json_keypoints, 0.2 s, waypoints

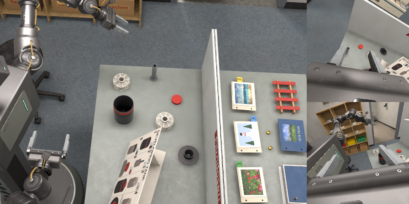R 341 -71 564, -22 96 -17, 97 22 -4, 110. L 393 613 437, 79 18 -59, 34 -92 17, 60. Base. Camera 833 -605 1965, -11 49 -86, 96 29 5
{"right": {"points": [367.7, -185.9, 584.1, 277.4, -85.1, 566.1, 404.1, -56.4, 561.0]}, "left": {"points": [298.5, 591.8, 507.9, 406.5, 576.3, 443.8, 379.2, 650.3, 430.1]}, "base": [0.0, 0.0, 0.000]}

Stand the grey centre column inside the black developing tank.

{"right": {"points": [367.8, -186.3, 584.1, 277.4, -85.6, 566.1, 404.1, -56.7, 561.0]}, "left": {"points": [327.6, 613.9, 458.9, 434.1, 598.3, 392.4, 399.1, 666.3, 368.6]}}
